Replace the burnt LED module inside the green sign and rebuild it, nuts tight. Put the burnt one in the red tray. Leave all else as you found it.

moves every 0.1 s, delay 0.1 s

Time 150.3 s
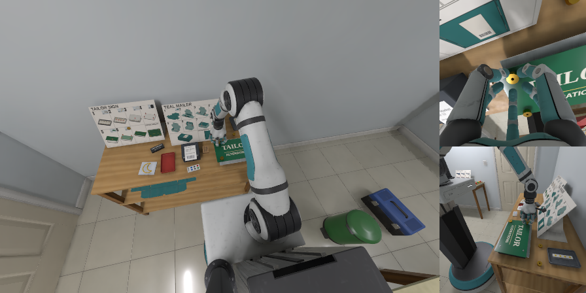C555 R498707408500600500547500412031t500478647i523493647m514520647r486519647l476492647e518567344 E489555

R502506499501498500500t500506500i495501500m497496500r503495500l505502500
R501506499500498500500t500506500i495502500m497496500r504495500l505502500
Rt500501500i495502500m497496500r502497500l505502500
R502502499500495500500t500500499i495502500m497495500r501499499l500500499
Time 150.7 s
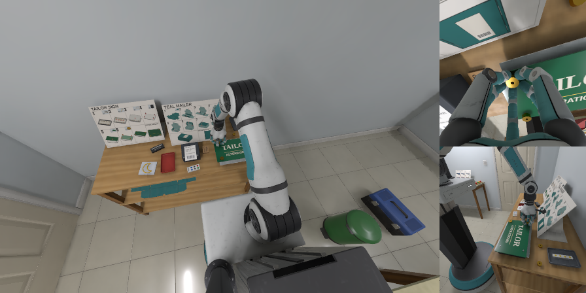C555 R498709408500600500549500413023t500482648i518494647m512516647r488516648l480494647e518569345 E489555

R502501499500476500500t500505497i497501498m498497498r503495497l503501498
R501501499500457500500t500510496i493502496m496494496r507491495l508503496
R501500499500449500500t500513495i490503494m494491494r510488493l513505494
R502500498500447500500t500513494i489503493m493490493r511488492l514505493
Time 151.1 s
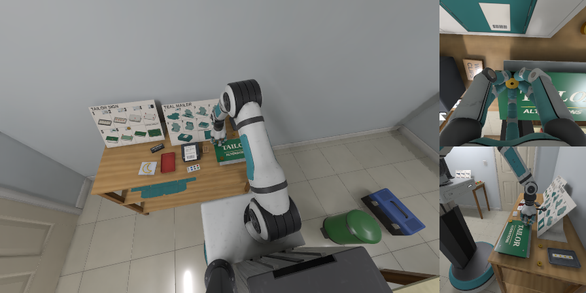C555 R498709408500600500581500441021t500482648i517495647m511515647r488515648l481494647e518569345 E489555

R502500498500446500500t500512494
R502500499500446500500i489503494l512505494
R502499499500446500500r509488492
R502499499500446500500
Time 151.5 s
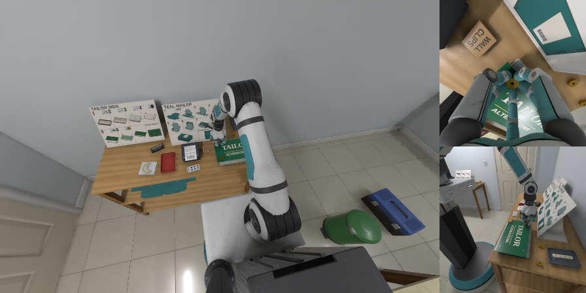C555 R498709408500600500596500527020t500482648i517494646m511515646r489515647l482494646e518569345 E489555

R502500499500446500500
R503499499500446500500
R503499499500446500500
R502500499500446500500
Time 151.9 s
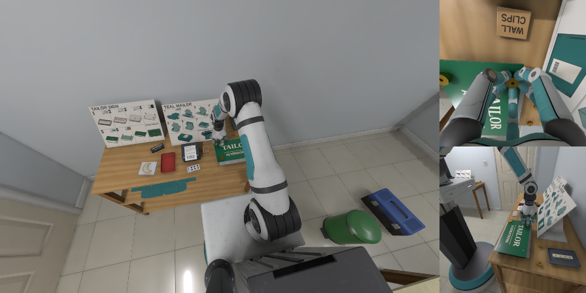C555 R498709408500600500556500583020t500482648i517494646m511515646r490515647l482495646e518569345 E489555

R502499500500446500500
R502499500500446499500m491490493l511503494
R502499500501447500500
R502499500500447500500r507487492
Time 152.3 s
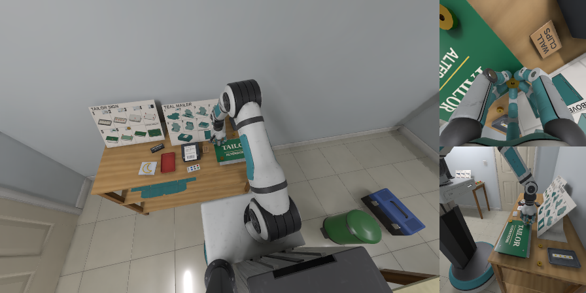C555 R498709408500600500471500596020t500483648i517494646m511515647r490515647l482494646e518569345 E489555

R502499500500446500500
R502499500500446500500
R502499500501446500500
R502499500501446500500
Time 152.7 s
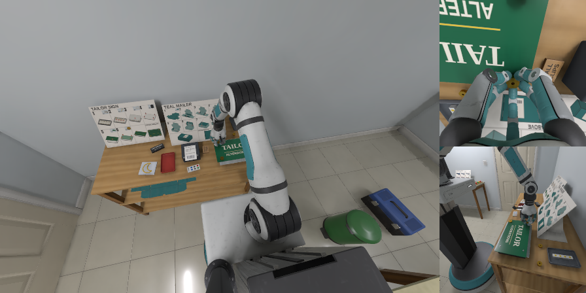C555 R498709408500600500411500545021t500483647i517495646m511515647r489515647l482494646e518569345 E489555

R502499500500447500500
R502499500500447500500
R502499500500446500500
R501499500500447500500
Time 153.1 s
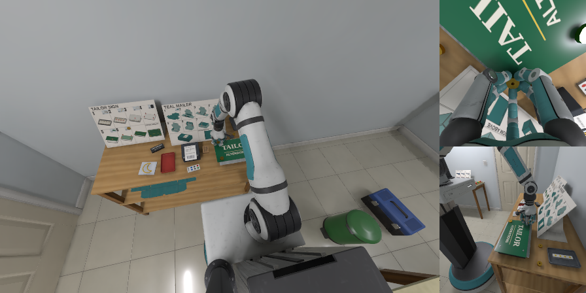C555 R498709408500600500406500467021t500483647i517495646m511515647r489515647l482494646e518569345 E489555

R501499500500449500500
R501499500501449500500
R501499499501449500500
R501499499500450500500
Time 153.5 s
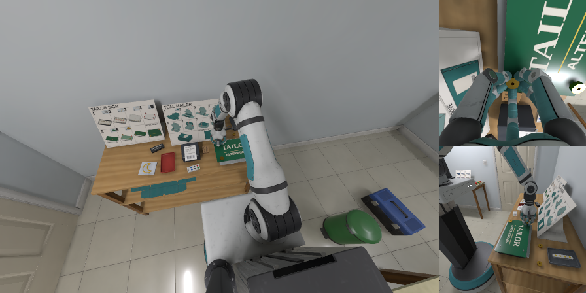C555 R498709408500600501455501411021t500483647i516495646m511515646r488515647l482494646e518568345 E489555

R501499499499450500500
R501499499500457500500
R501499499500476500500
hold
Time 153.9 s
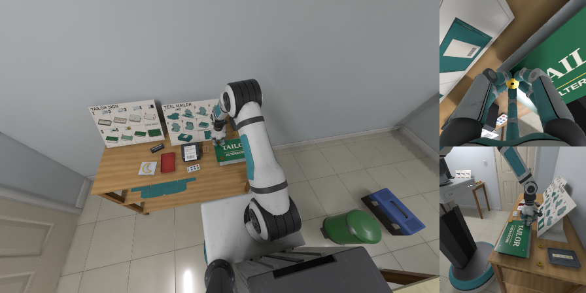C555 R498709408500600500510500401021t500483647i516495646m510515646r488515647l482494646e518569345 E489555

Rt500509496i492500496m494492495r508491495l508503496
Rl508504496
Rt500505498i495500498m497495498r505494497l505502498
R502499499500501500500t500501499i499501499m499499499r500499499l501500499
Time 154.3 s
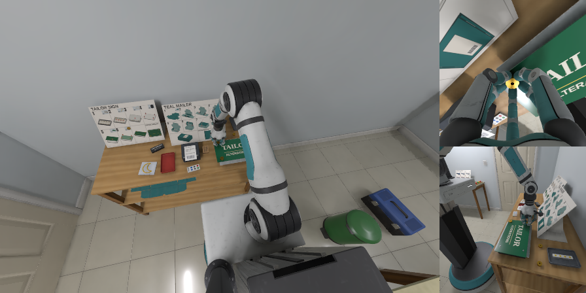C555 R498709408500600500512500401021t500482648i517494646m511515647r489516648l481494647e518569345 E489555

Rt500500499i500501500m500501500r499500500l500499500
R501500499500502500500i501501500
R501500499500510501500t500500499i501500500m500501500r500500499l500500499
R501499499500528501500t500499500i501500500m501501500r499501500l499500500
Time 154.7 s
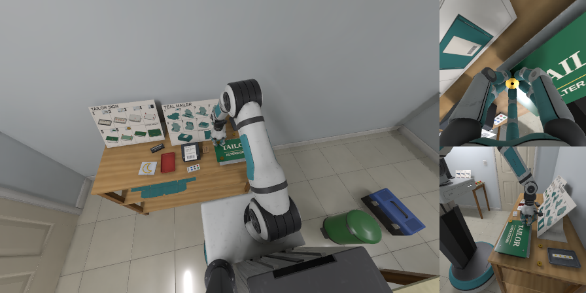C555 R498709408500600500508500400024t500481647i518494647m511516647r488516648l480494647e518569345 E489555

R501499499500544500500t500496500i504499499m502503499r497503499l496499499
R501499499500550500500t500491499i507498499m505506500r495506499l493497500
R501499499500551500500t500493499i506498500m504505500r497505499l494498500
R501499500500551500500t500497500m502502501r499502500l497499501
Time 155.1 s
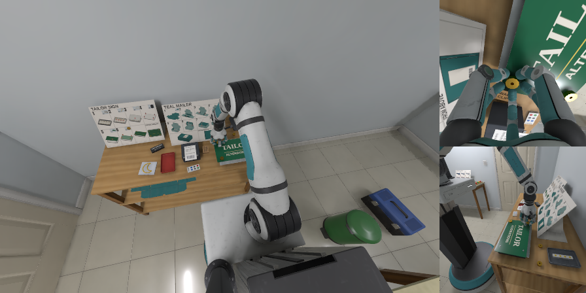C555 R498709408500600500439500421037t500473647i523493646m515521646r484521647l474492646e518569345 E489555

R501499500500551500500l501500500
R501499499500551500500t500501500
R501499499500551500500
R501499499500551500500
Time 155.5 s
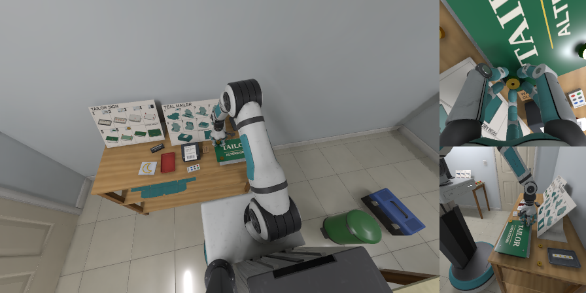C555 R498709408500600500401500485037t500474647i525492646m515521647r484521647l475492647e518569345 E489555

R501499499500551500500
R501499500500551500500
R501499500500551500500
R501499499500551500500
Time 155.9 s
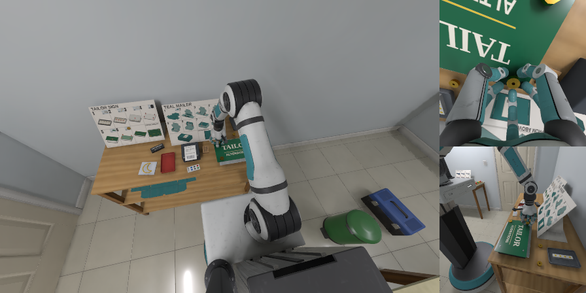C555 R498709408501600500414500550037t500474647i525492646m515521647r484521647l475492647e518569345 E489555

R501499499500552500500
R501499500500553500500
R501499500500554501500
R501499499500554501500
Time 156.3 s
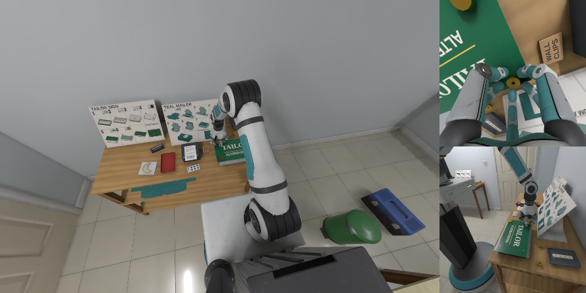C555 R498709408500600500485501599036t500474647i525492646m515521647r484521647l475492647e518569345 E489555

R502499499500553500500
R501499499500553500500
R501499499500554500500
R501499499500554500500
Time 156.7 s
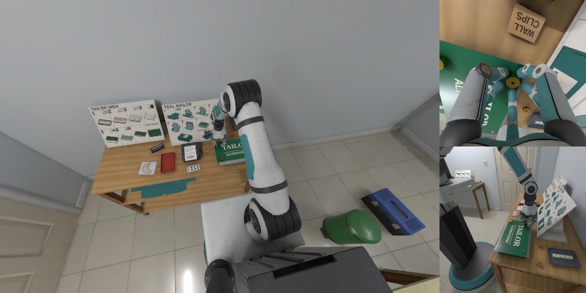C555 R498709408500600499561501579036t500474647i525492646m515521647r484521647l475492647e518569345 E489555

R501499499500553500500
R501499499500553500500
R501499499500553500500
R501499499501554500500
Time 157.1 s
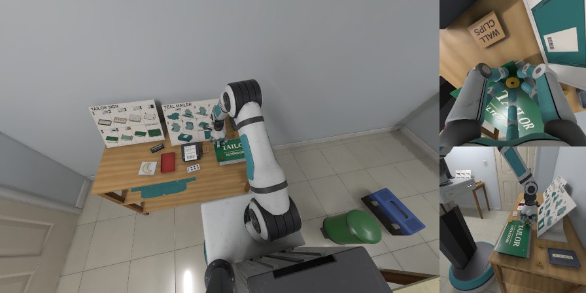C555 R498709408500600499599500511036t500474647i525492646m515521647r484521647l475492647e518569345 E489555

R501499499501553500500
R501498500500552500500
R501499500500551500500
R501499499500551500500
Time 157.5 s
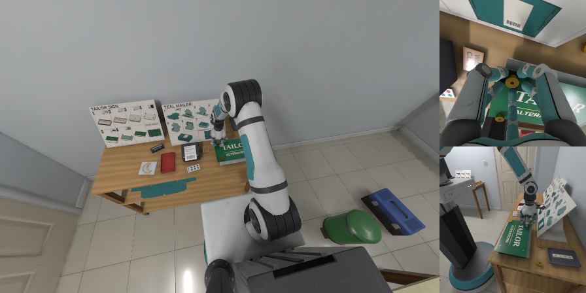C555 R498709408500600500583500445036t500474647i525492646m515521647r484521647l475492647e518569345 E489555

R501499499500546500500
R501499500500528500500
R501499499
R501499499
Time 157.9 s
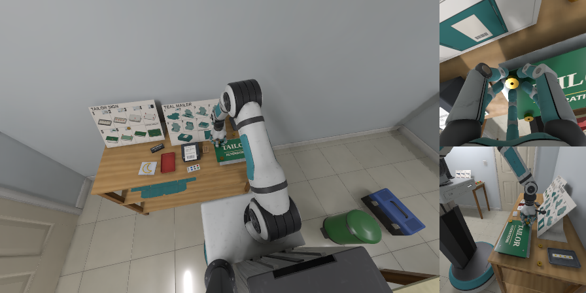C555 R498709408500600500544500410036t500474647i525492646m515521647r484521647l475492647e518569345 E489555

hold
Rt500502500i499500500m498497499r502498500l502501500
Rt500505500i496501500m496495499r503496500l504502500
R501499500501499500500t500505500r504496500l504502500
R501499500501498500500t500505500i496501500m497496500r504495500l505502500
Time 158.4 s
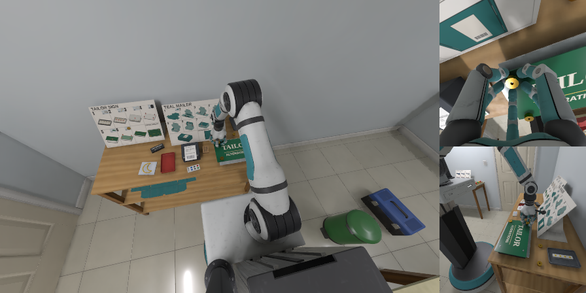C555 R498709408500600500544500410032t500476647i524493646m514519647r486520647l477492647e518569345 E489555

R501499499500498500500t500505500i496501500m498496500r503495500l505501500
R501499499500498500500t500505500i496501500m498496500r502497500l505501500
R501499499500494500500t500500499i495501500m497496500r500500499l500500499
R502499499500476500500t500500499i495501500m500500499
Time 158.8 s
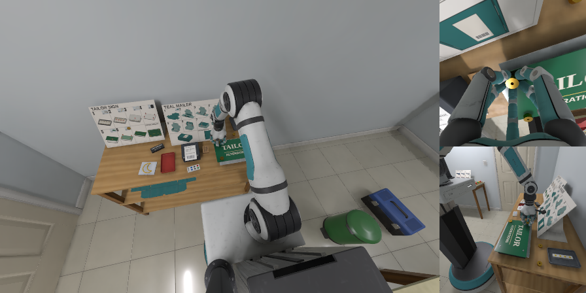C555 R498709408500600500546500411023t500481648i519494647m511515647r488516648l481493647e518569345 E489555

R502500500500458500500t500503498i499500499m498498498r503496498l503502498
R501500499500450500500t500508498i496502497m497494497r505493497l509504497
R501499499500449501500t500511496i492503495m494490495r508489495l514506494
R501499499500449501500t500511495i489503494m493489494r508488493l515506493
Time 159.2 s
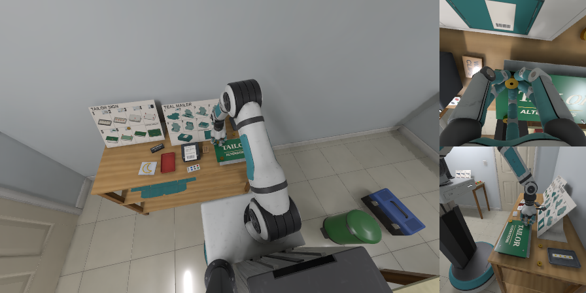C555 R498709408500600500585500447022t500481647i517494646m510515647r489516647l480493647e518569345 E489555

R502499499500449500500i488503494m492489493
R502499499500449500500l513506493
R502499499500449500500
R502499499500448500500
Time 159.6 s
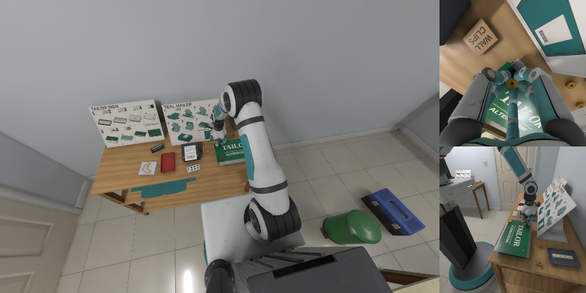C555 R498709408499600500598501521020t500482647i517494646m510514647r490515647l482493647e518569345 E489555

R502499499500447500500
R502499499500447500500
R502499499500447500500r505488494
R502499499500446500500
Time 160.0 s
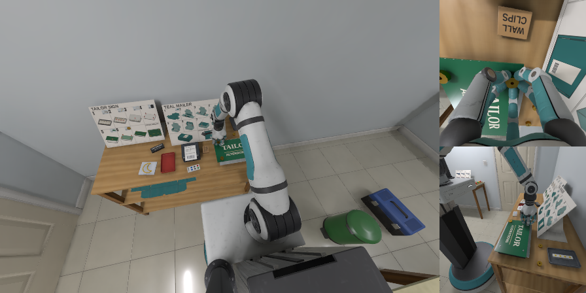C555 R498709408500600499546501589020t500482647i517494646m510514647r490515647l482493647e518569345 E489555

R503499499500446500500
R503499499500446500500
R503499499500446500500
R503499500500447500500
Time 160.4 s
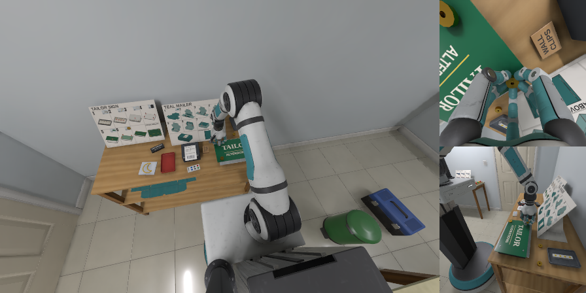C555 R498709408500600499477501597020t500482647i517494646m511514647r490515647l482493647e518569345 E489555

R503499500500447500500
R503499500501446500500
R503499500501446500500
R502499500500447500500
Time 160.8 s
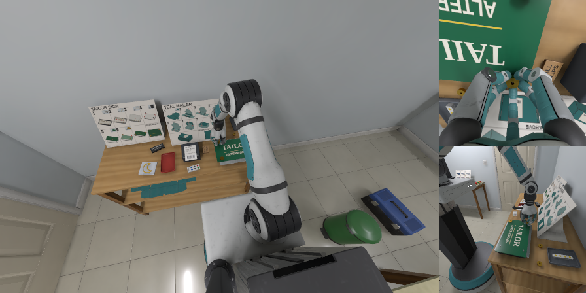C555 R498709408500600500409500542020t500482647i517495646m511515647r490515647l482494647e518569345 E489555

R502499500500447499500
R502499501501448500500t500510495i488503493m493488493r505487493
R502499501500449500500
R502499501500449500500
